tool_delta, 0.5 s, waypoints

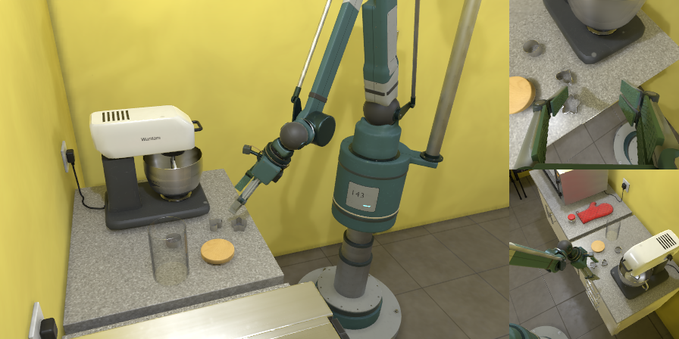R -34 738 1139, -54 83 14, 24 0 97, 114. Camera 1680, 1 48 88, 100 -3 0

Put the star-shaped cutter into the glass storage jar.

R484471495498501504456
